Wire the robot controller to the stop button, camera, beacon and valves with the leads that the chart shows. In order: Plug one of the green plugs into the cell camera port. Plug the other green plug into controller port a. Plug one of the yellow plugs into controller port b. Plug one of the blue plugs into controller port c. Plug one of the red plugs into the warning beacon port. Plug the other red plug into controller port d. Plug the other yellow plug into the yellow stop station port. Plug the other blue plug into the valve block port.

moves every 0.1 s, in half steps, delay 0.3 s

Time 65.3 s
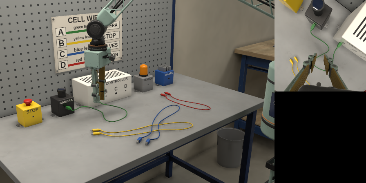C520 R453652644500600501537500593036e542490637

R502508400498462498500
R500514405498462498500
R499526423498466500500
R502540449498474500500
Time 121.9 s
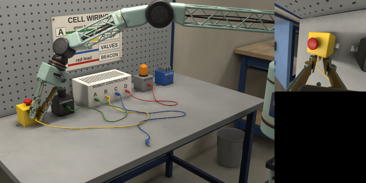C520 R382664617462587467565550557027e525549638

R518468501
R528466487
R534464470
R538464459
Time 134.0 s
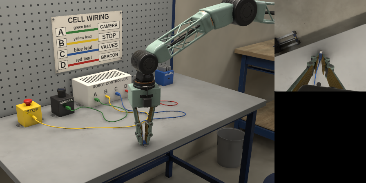C520 R507673575500600500402500478014e607544620

R500478500500502500500
R500452500500506500500
R502428502500514500500
R503426504500524500500
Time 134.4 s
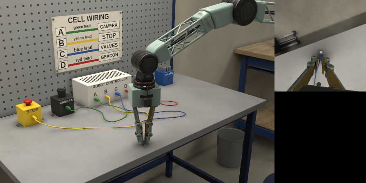C520 R507673575500600500402500478014e607543620

R507436519500530498500
R513452538500532498500
R523476565500534498500
R531490586502536498500
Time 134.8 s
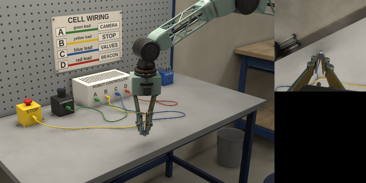C520 R507659576499600500400499491014e608532621

R535498598501538496500
R535498602501538496500
R535500602501538496500
R538500603502540498500
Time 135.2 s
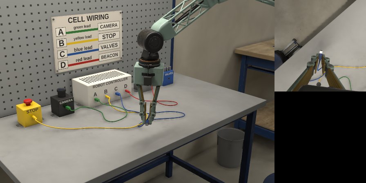C520 R512655591498600500401498516014e610516628

R537500601502540498500
R538500603502538498500
R535498602503538495500
R535500602503540495500
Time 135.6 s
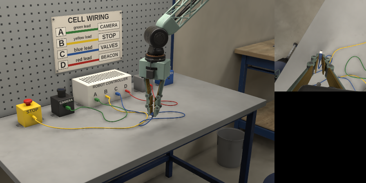C520 R520655612499600499410499544014e611501640

R535500602503540495500
R536502604502538498500
R536500604502538498500
R537500601502540498500
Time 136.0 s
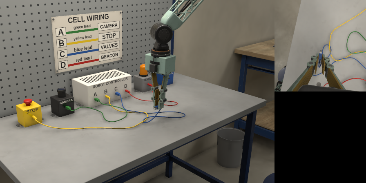C520 R527655633499600499426500568014e612491652

R535500602502540498500
R535502602502538498500
R536502604502538498500
R537500601504540497500
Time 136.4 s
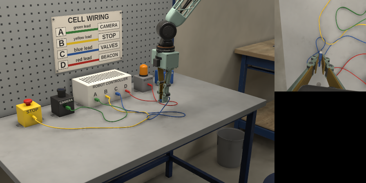C520 R534655655499600499449500586014e614484665

R537500601504540497500
R535500602502540498500
R535500602502538498500
R535500602502538498500
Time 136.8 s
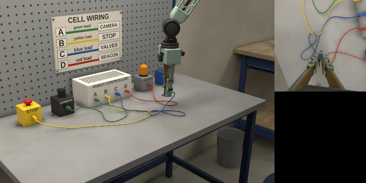C520 R542655676499600499476501597014e615479679

R537502601502540498500
R537502601502540498500
R537502601502538498500
R535500602504538497500
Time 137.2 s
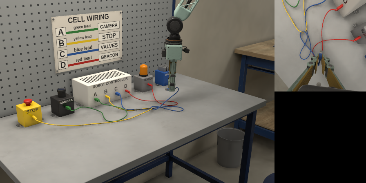C520 R549655698499600499504501600014e618475693

R535500602504540497500
R535500602504540499500
R535500602502538500500
R535502602502538498500
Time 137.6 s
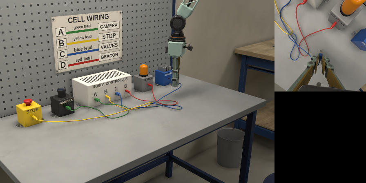C520 R556656719500600499532501595014e621473707

R531508602502538498500
R524514597502536498500
R509520580504530499500
R494524560504522499500
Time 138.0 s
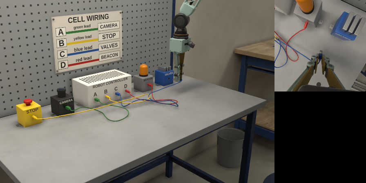C520 R563656741500600499558501581014e625472722

R486524539504514499500
R488520524504508499500
R490512514502504502500
R493508507
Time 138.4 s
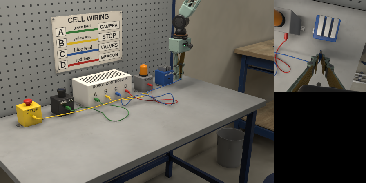C520 R564660756500600499573501568014e625477734

R497506505
R498504502
R498502502
R498502502500502500500
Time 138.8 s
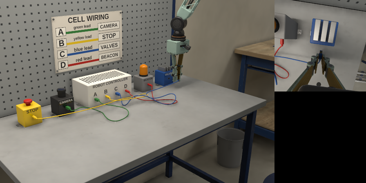C520 R562663759500600500575500566014e623480736

hold
hold
hold
R489498510
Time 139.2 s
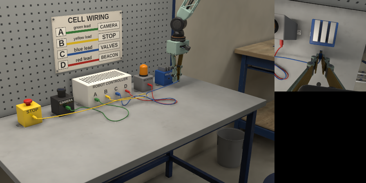C520 R562664759500600500576500565014e623481736

R481498519
R477498522
R481500521
R485500517
R487500516
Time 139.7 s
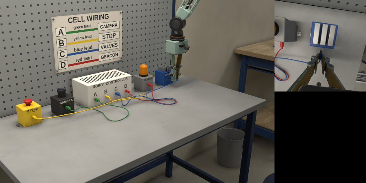C520 R560663761500600500576500565014e623482737

R490500514
R490500514
R487500516
R487500516502500502500
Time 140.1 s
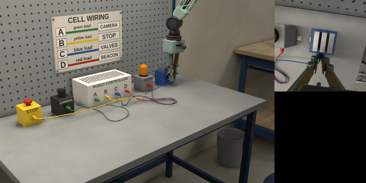C520 R556663765501600499576500565014e622485739

R486500514
hold
R496500503
R502500498
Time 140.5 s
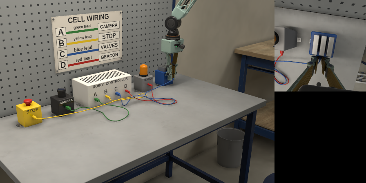C520 R555663767501600499576500565014e622486740

R504500497
hold
hold
R504500499500500498514
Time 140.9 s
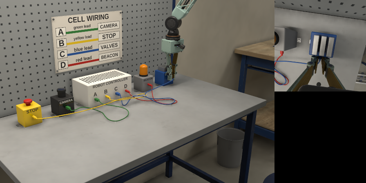C520 R555663767500600500576500565014e622485740

hold
hold
hold
hold
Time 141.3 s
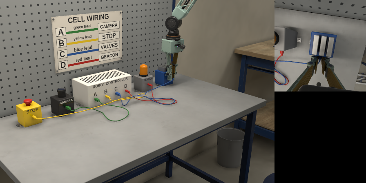C520 R555663767500600500575500566014e622485740

hold
R500490498
R500474498
R508458488500500500540
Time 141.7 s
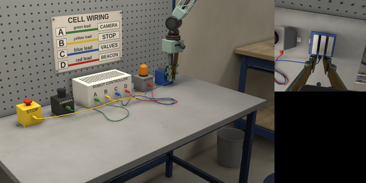C520 R555663766500600500575500566028e622485740

R520450476500500500540
R532444462500500500540
R542438450500500500537
R546434446
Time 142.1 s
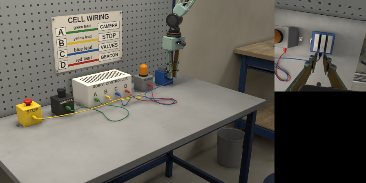C520 R556657765500600500576500566029e624482738

R547432443
R546434446
R542440450
R536450460
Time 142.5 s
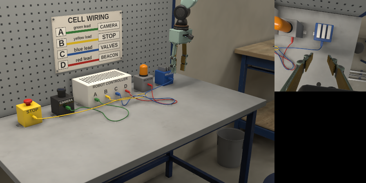C520 R565644755498600501576501566070e631467731

R525464469
R515480481
hold
R500500500
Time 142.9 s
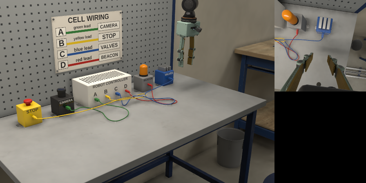C520 R574633745498600501576501566070e641454724

hold
hold
B505500500
B516500500
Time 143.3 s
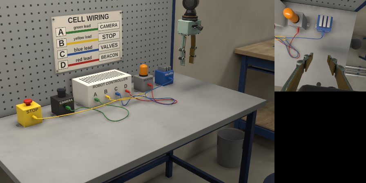C520 R575631744499600500576500566070e642451722

B531500500
B544500500
B549500500
B545500500
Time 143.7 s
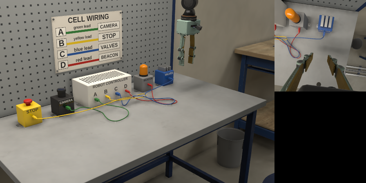C520 R572631741499600499576501566070e640451721

B533500500
B516500500
hold
hold
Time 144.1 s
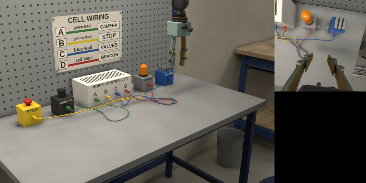C520 R557631728500600500576500566070e626452708

hold
hold
hold
R480504491500500500460
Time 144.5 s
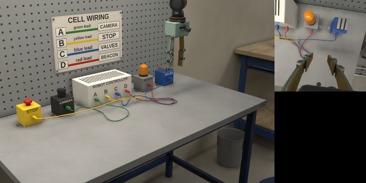C520 R556631727500600500576500566070e623452706

R458512481500500500460
R434520467500500500460
R416522459
R405524455500500502467
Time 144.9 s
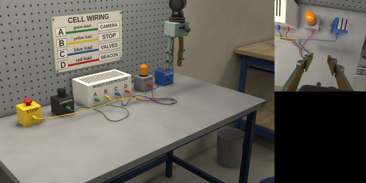C520 R553631726500600500576501565070e623452706

R401526454
R401526452
R401526452
R401526452
